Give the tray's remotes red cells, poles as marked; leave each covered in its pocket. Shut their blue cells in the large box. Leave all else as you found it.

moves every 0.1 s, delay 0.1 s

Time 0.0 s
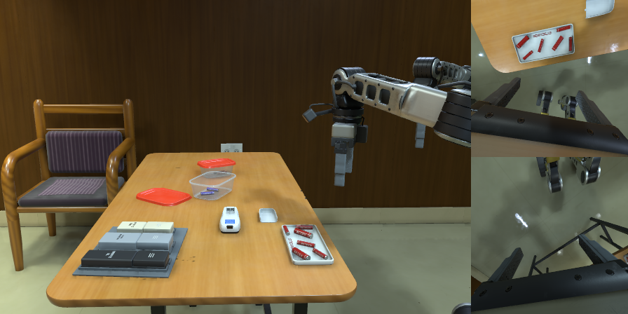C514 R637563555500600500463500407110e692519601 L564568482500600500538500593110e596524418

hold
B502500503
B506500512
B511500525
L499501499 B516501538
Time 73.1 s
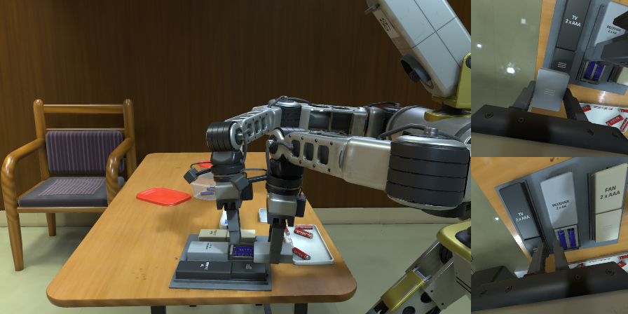C514 R504594451507599493507507600016e532538521 L521593433489599501505499600053e560534371

R509501492505498505500 L517509465e527503471
L512507477
R500500500500500500500 L506503489
L502501496
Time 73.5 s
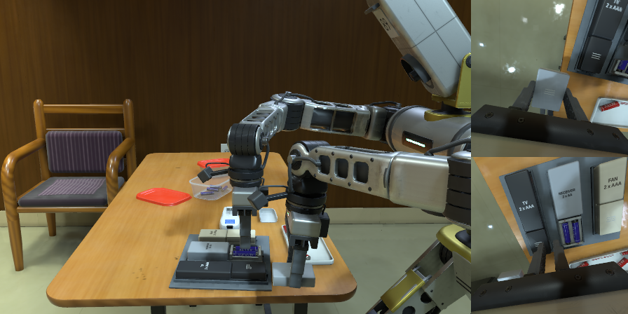C514 R507594448500600500505500600016e533534515 L528596419489599501505500600053e571535358

hold
hold
hold
R501504510
R502508521
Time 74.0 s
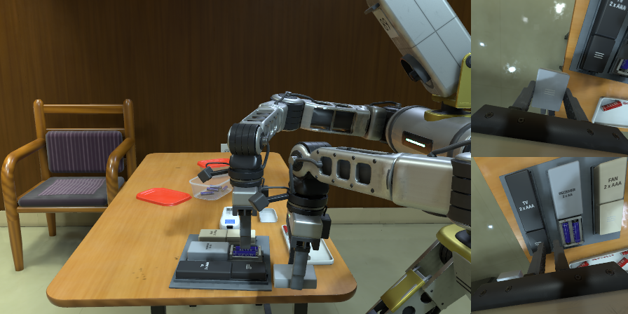C514 R507594448500600500505500600016e533534515 L528596419489599501505500600053e572535358

R501510528
R502511530e500499530
R502510527
R501508520
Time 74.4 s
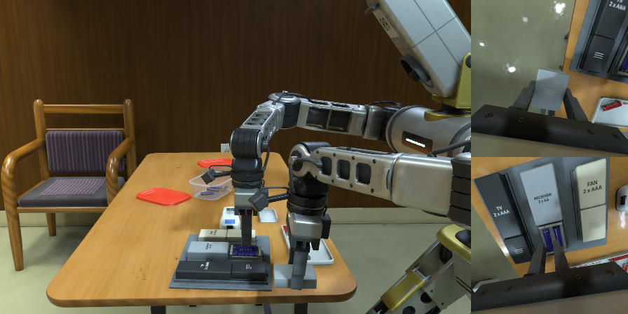C514 R508599460500600500505500600016e532535527 L528596419489599501505500600053e572535358

R501508511
R500509504
R500510500
R500510499
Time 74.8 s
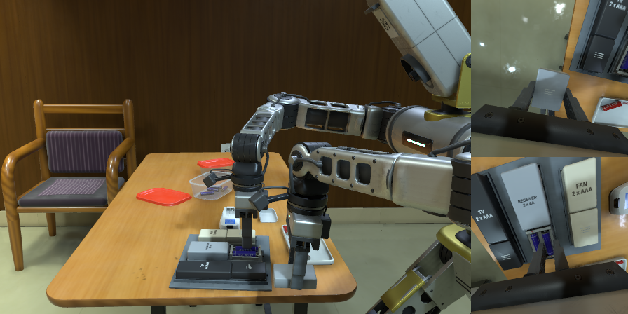C514 R508603464500600500505500600016e532536532 L528596419489599501505500600053e572535358

R500507500
R500506500
hold
hold
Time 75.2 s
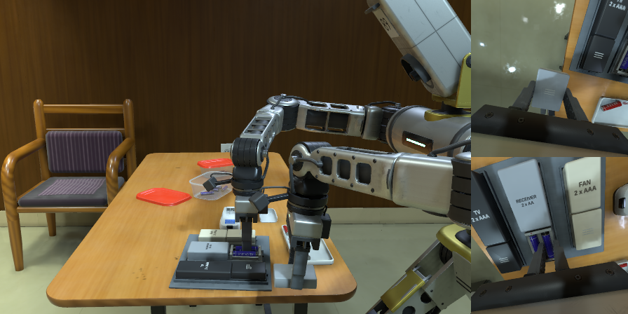C514 R508604464500600500505501600016e532537532 L528596419489599501505500600053e572535358

hold
R500504500500500499494
hold
R500503501501500500495
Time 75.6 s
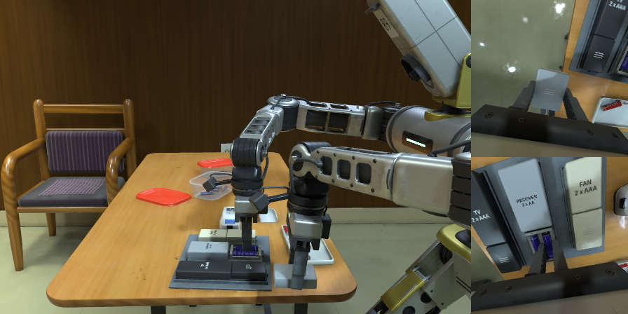C514 R508604464500600499505501600014e532537532 L528596419489599501505500600053e572535358

hold
R500503500500500500495
hold
hold
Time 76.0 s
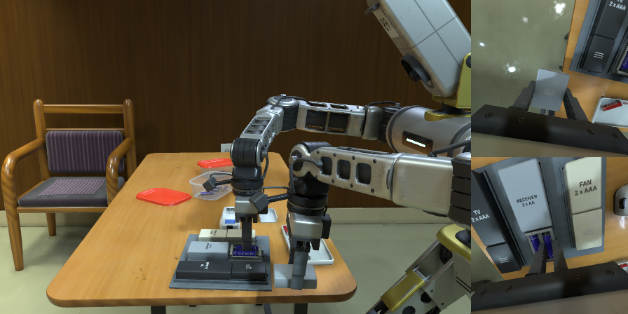C514 R508604464500600499505501600013e532537532 L528596419489599501505500600053e572535358

hold
hold
hold
R499502500500500497500
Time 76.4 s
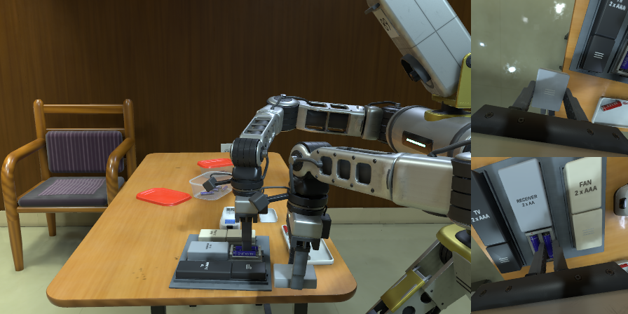C514 R508604464500600499505501600013e532537532 L528596419489599501505500600053e572535358

R498501500500500493500
R497500500500500489500
R497499500500500486500
R498498500499500484500
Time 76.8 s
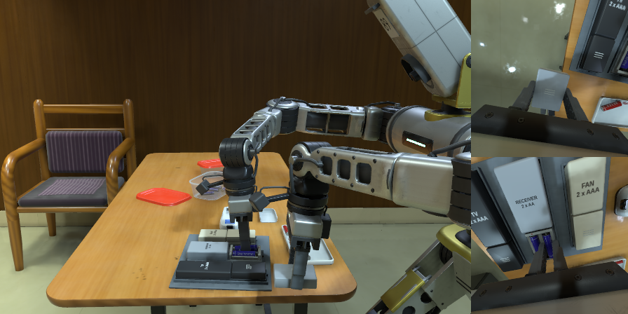C514 R508604464513599499505500600013e532539530 L528596419489599501505500600053e572535358

R498498500499501484500
R500497500499500488500
R502496500499500493500
R504493500
